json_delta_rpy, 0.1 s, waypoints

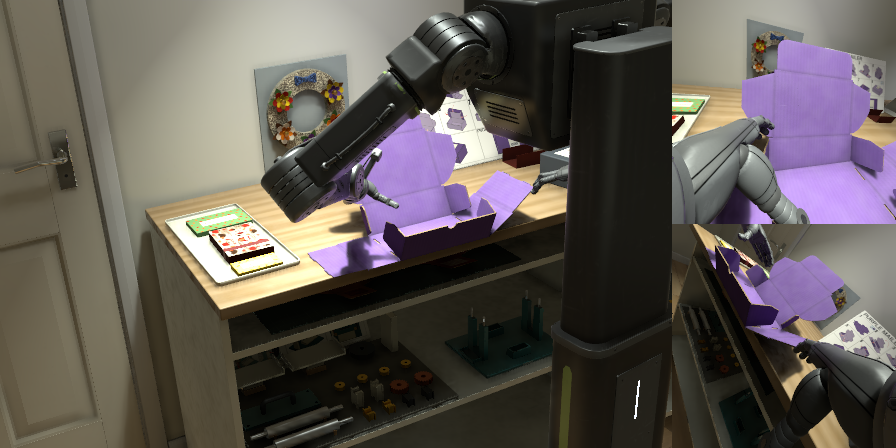R 263 -272 900, 14 6 -99, 91 39 15, 81, tips 12 -31 89, 18 110 89, 3 110 91, -11 111 88, -26 105 70. L 453 86 951, -6 -76 -65, -100 4 5, 81, tips 13 31 89, 18 -110 89, 3 -111 91, -10 -111 88, -26 -105 70. Base. Camera -881 991 1597, 79 -47 -40, -53 -84 -7

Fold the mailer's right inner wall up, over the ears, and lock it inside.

{"right": {"position": {"x": 0.6, "y": -0.8, "z": 0.2}, "thumb": {"thumb_x": 0.1, "thumb_y": 0.7, "thumb_z": 0.7}, "index": {"index_x": 0.0, "index_y": 0.1, "index_z": -0.1}, "middle": {"middle_x": 0.1, "middle_y": 0.9, "middle_z": 0.6}, "ring": {"ring_x": 0.1, "ring_y": 0.4, "ring_z": -0.3}, "little": {"little_x": 0.1, "little_y": -0.3, "little_z": -0.4}}, "left": {"position": {"x": 1.8, "y": 1.0, "z": -0.9}, "rotation": {"roll": -0.2, "pitch": 0.1, "yaw": 0.7}, "thumb": {"thumb_x": 0.0, "thumb_y": 0.2, "thumb_z": -0.2}, "index": {"index_x": -0.1, "index_y": 0.0, "index_z": 0.0}, "middle": {"middle_x": 0.2, "middle_y": -0.5, "middle_z": -0.2}, "ring": {"ring_x": 0.1, "ring_y": 0.4, "ring_z": 0.1}, "little": {"little_x": -0.1, "little_y": -0.4, "little_z": -0.6}}, "base": {"forward": 0.2, "left": 0.1, "turn_left": 0.0}}
